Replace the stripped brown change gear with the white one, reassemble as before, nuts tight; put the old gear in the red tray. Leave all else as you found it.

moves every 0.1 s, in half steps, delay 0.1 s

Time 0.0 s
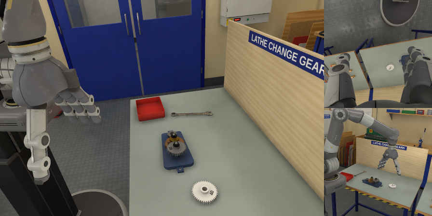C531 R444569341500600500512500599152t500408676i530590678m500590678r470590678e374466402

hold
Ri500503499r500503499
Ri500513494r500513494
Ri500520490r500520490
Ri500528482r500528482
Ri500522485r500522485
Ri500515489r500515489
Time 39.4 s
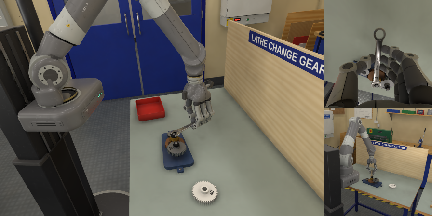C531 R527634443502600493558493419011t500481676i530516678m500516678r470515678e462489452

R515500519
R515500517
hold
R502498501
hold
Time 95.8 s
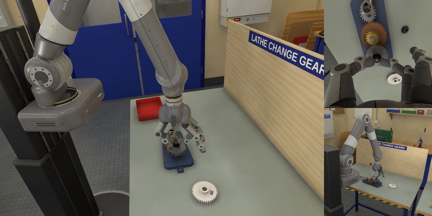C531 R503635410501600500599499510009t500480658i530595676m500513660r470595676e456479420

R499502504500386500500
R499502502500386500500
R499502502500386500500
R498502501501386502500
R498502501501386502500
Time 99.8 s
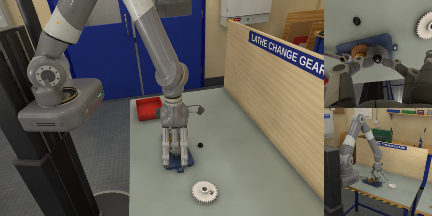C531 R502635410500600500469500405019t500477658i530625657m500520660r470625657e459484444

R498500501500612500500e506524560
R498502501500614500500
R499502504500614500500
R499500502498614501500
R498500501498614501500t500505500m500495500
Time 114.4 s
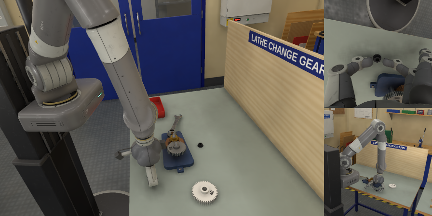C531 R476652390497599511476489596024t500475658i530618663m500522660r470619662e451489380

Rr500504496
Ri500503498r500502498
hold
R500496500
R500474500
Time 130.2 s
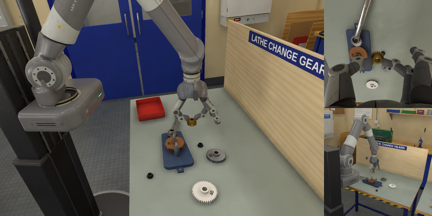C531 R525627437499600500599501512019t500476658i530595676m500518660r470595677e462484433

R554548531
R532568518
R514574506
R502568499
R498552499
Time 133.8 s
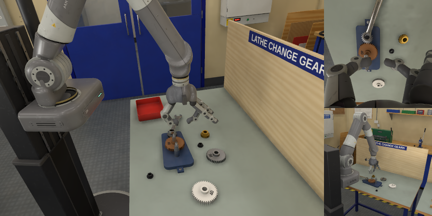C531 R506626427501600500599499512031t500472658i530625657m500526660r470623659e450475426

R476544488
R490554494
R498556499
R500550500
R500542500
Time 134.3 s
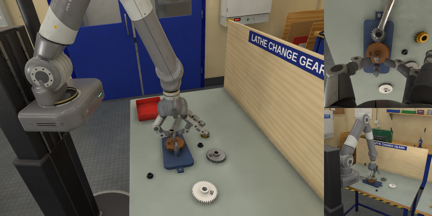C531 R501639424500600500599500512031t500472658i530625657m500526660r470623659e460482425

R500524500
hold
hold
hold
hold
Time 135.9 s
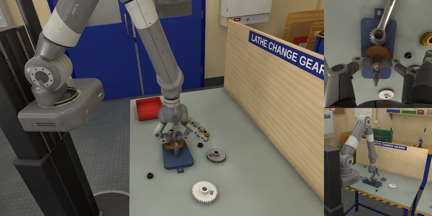C531 R501644424500600500599500512019t500475658i530621660m500518660r470620661e462484425

Rt500505498i500493505m500493497r500496503
Rt500506498i500492506m500491496r500492506
Rt500506497i500492506r500492506
Ri500492505m500490495r500492505
R500490500t500507497i500493504m500489495r500493504
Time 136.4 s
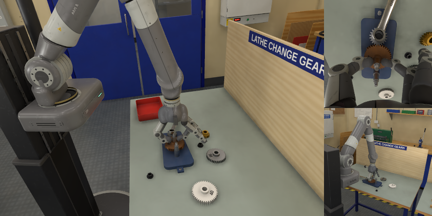C531 R501643424500600500599500512019t500476658i530611668m500518660r470611668e462484425

R500468500i500495503r500494504
R500452500i500494503r500492504
R500446500i500493503r500493504
R500444500
R499444502i500494503r500496502
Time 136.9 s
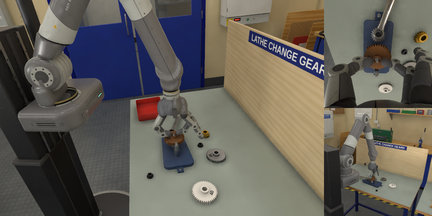C531 R501633424500600500599500512019t500476659i530600674m500518660r470600674e452476426

R492456517500510500500
R484474540500524500500
R478492564501536502500i500498501r500497501
R472502580501546502500
R465506591500550500500e482498561
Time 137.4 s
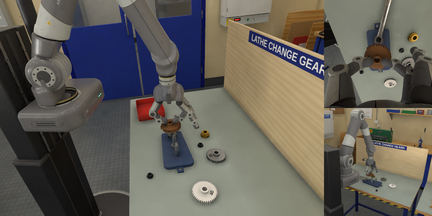C531 R497625434500600500600500491018t500476659i530595676m500518660r470596676e444472433

R461508594500554500500
R463508597500556500500
R464508595500554500500
R464506595502554499500
R463506597502556499500
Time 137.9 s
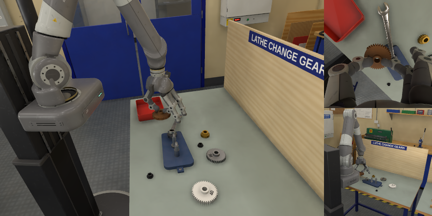C531 R487627461500600500581500442018t500476659i530595676m500518660r470595676e438473450

R462508596500556500500
R462508596501556502500
R463508593502554499500
R466506588502550499500
R471504576502542499500
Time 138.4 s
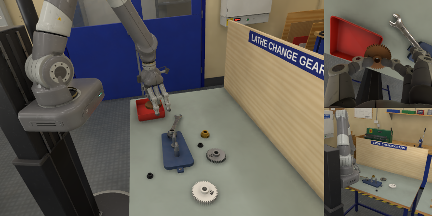C531 R477629488500600500540500409018t500476659i530595676m500518660r470595676e429476467

R477504560502534499500
R485504537500522500500
R494500514500510500500
hold
hold
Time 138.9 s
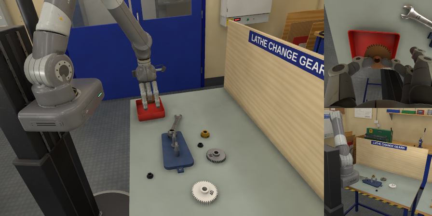C531 R472630499500600500518500402018t500476659i530595676m500518660r470595676e425478473

R499500498
hold
hold
hold
R496526501
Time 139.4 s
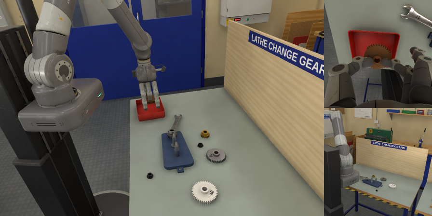C531 R472630499500600500518500402018t500476659i530595676m500518660r470595676e425478473

R494552502500502500500
R496564501
R498562501
R499550498
R500536500
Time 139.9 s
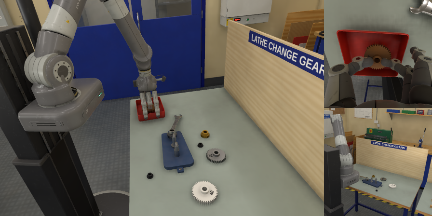C531 R471646499500600500517500402018t500476659i530595676m500518660r470595676e434487481

R500518500
hold
hold
hold
R500500500t500505497m500492496
Rt500502499m500497499
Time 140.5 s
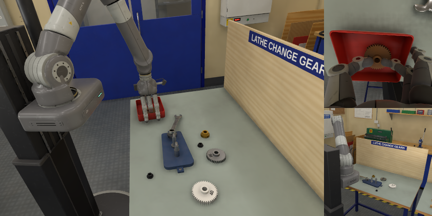C531 R471648499500600500517500402019t500476659i530595676m500518661r470595676e436489482

Rt500499500m500501500
Rt500498500m500502500
Rt500496500m500504500
Rt500497500i500508496m500506500r500508496
Rt500499500i500517491r500517491
Ri500520489r500520488
Ri500516489r500516490
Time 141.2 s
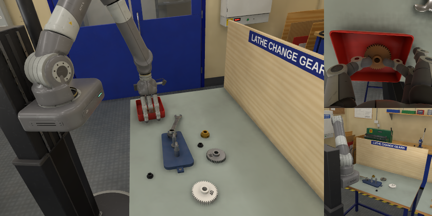C531 R471648499500600500517500402027t500473658i530609669m500524661r470609669e436489482

Rt500501500i500512491r500514489
Ri500510492r500510492
Ri500508494r500507494
Rr500504497
R500496500
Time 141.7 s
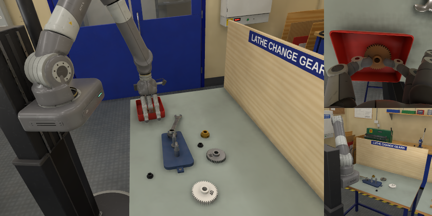C531 R471648499500600500517500402027t500474658i530623658m500524661r470624658e436489482

R500474500i500502498
R500446500
R500428500
R499422496t500497500m500502500
R507434479499494502500
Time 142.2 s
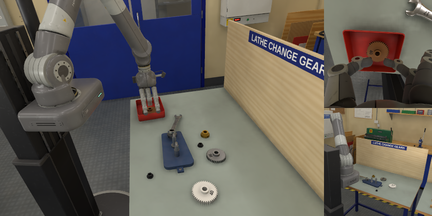C531 R471633499501600501517500402027t500474658i530623659m500524661r470625657e426479474

R516454460499486502500m500502499
R525476441500480500500
R531492425500476500500
R534500412498472501500
R538500404500468500500
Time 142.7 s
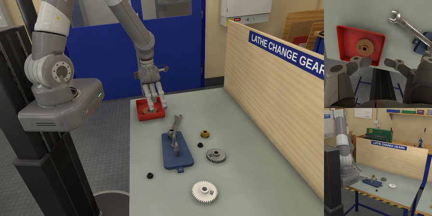C531 R478627481500600500537500407032t500471658i530623659m500526660r470625657e430474462

R537500403500468500500
R537500403498468501500
R537500403498468501500
R539500402500468500500
R539500402499468498500
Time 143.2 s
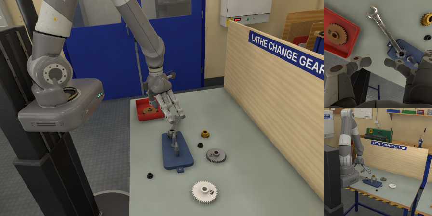C531 R489627454499600501564501424032t500471658i530623659m500526660r470625657e439473447

R539500402499468498500
R538500404498466501500
R539500402498466501500
R539500402500468500500
R537500403500468500500
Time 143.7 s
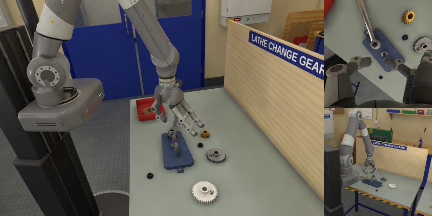C531 R500627427499600501585501448032t500471658i530623659m500526660r470625657e448474433

R537500403499468498500
R537500403499468498500
R537500403498468499500
R537500403498468501500
R540500404500468500500
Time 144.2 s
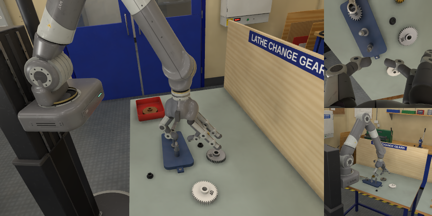C531 R511627399500600500597500478032t500471658i530623659m500526660r470625657e455479418

R537500403500468500500
R536500403499468498500
R537504409499470498500
R532522421499474498500
R524540437499480498500
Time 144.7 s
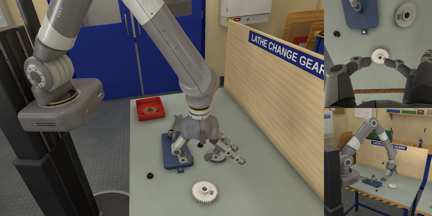C531 R521629374500600501600500507032t500471658i530623659m500526660r470625657e461486402

R513548465498488501500
R505544488
R502526501
R499508502499500498500
hold
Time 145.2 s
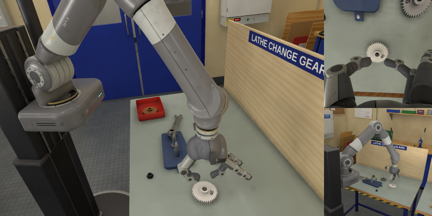C531 R523638369499600500599501513032t500471658i530623659m500526660r470625657e467493397

hold
hold
hold
hold
R501516496
R502534493
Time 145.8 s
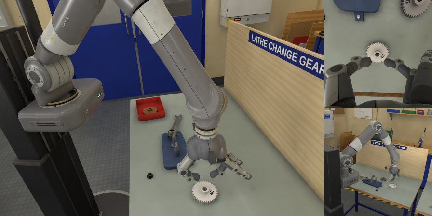C531 R523638369500600500599500513032t500471658i530623659m500526660r470625657e467494397

R502540493
R503538495
R499532498
R499524498
R500514500
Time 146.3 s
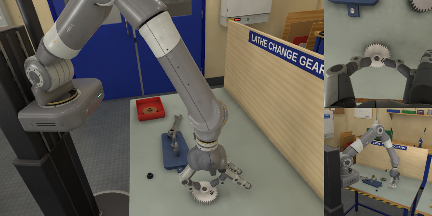C531 R523648368500600500599500513032t500471658i530623659m500526660r470625657e472500394

hold
hold
hold
Rt500507499i500502498m500495500
hold
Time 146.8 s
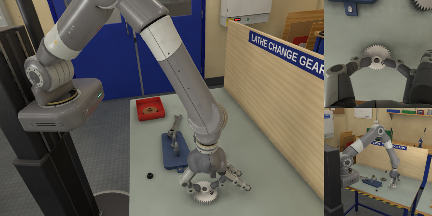C531 R523650368500600500599500513030t500472658i530623659m500526660r470625657e472500394

Rt500506500
Rm500495500
Rt500502500m500495500
Rt500502500
Rt500499499m500499499
Rt500501498i500501499m500496498r500498501
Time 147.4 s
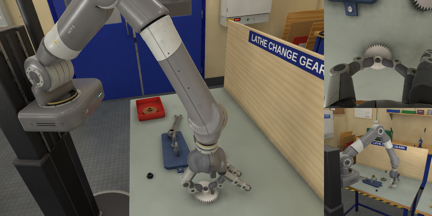C531 R523650368500600500599500513019t500477658i530622660m500519660r470624658e472500394

Rt500504497i500497503m500492496r500494505
Rt500505497i500493506m500491496r500492507
Rt500506497i500491507m500490496r500492506
Ri500491507r500492506
Rt500507497i500493505r500492506
Ri500495503r500492505
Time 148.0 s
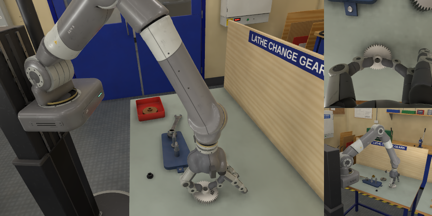C531 R523650368500600500599500513019t500477658i530611668m500519660r470613667e472500394

Ri500497502r500492505
R500488500i500496502r500493504
R500464500i500495503r500493504
R498442501m500490495r500493504
R498434501i500495503r500494503
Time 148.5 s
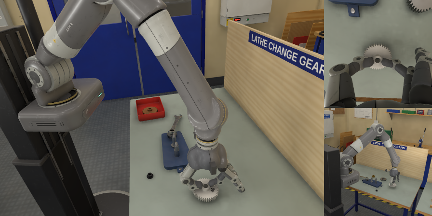C531 R523642368500600500599500512019t500477658i530605672m500519660r470602673e468495396

R499432504
R495434514
R487444535t500506497r500497501
R476466563500498500500
R469484583
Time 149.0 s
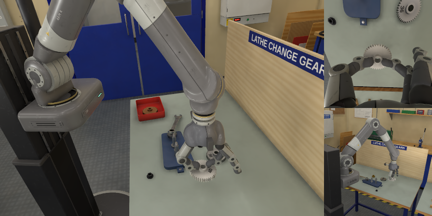C531 R520627376501600500599499513019t500477658i530601674m500519660r470596676e459484403

R465496593501498502500
R462500596501498502500
R463500597500496500500
R463498597
R463500597501498502500
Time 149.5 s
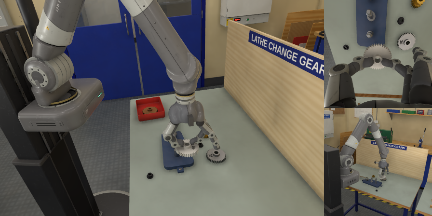C531 R510626402501600500599499516019t500477658i530601674m500519660r470595676e452477416

R465500591501498502500
R468500581
R474502565502498499500
R483504544
R490506524
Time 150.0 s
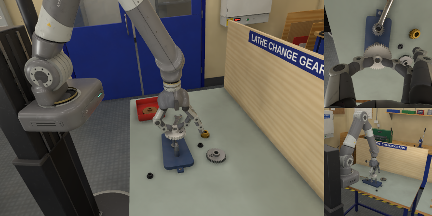C531 R502627423501600500599499517019t500477658i530601674m500519660r470595676e448474425

hold
hold
hold
hold
hold
hold
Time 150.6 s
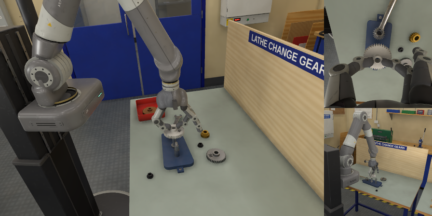C531 R501627424500600500599500517019t500477658i530601674m500519660r470595676e449474425

hold
R501500502
R499500502
R497504503500498500500
R498508501
R500510500
R500510500
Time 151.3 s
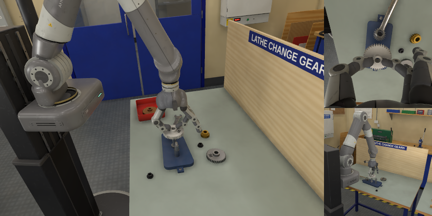C531 R501629424500600500598500518019t500477658i530601674m500519660r470595676e450475425

R500510500
R500510500
R500510500
R500512500
R500512500
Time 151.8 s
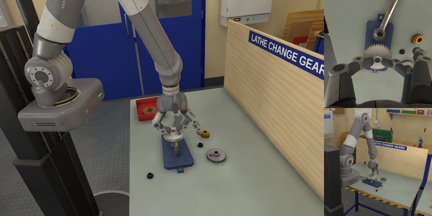C531 R501632424500600500598500518019t500477658i530601674m500519660r470595676e453477425

R500510500
R500510500
R500510500
R500510500
R500510500
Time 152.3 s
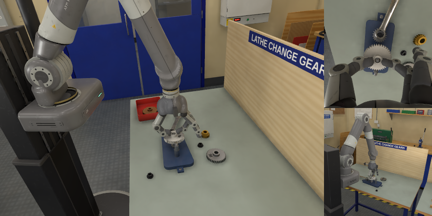C531 R501635424500600500598500518019t500477658i530601674m500519660r470595676e455478425

R500512500
R500512500
R500496500
hold
hold
